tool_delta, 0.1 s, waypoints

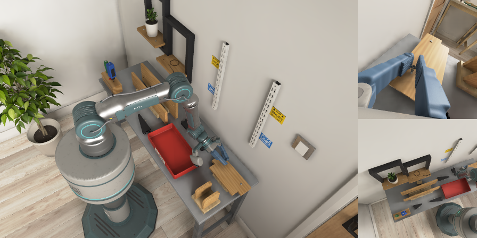R 286 1306 763, 69 50 -53, -61 0 -79, 10. Base. Camera 1373, 2 77 64, 100 -2 0

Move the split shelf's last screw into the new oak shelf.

R496500500501500500498 B500499500
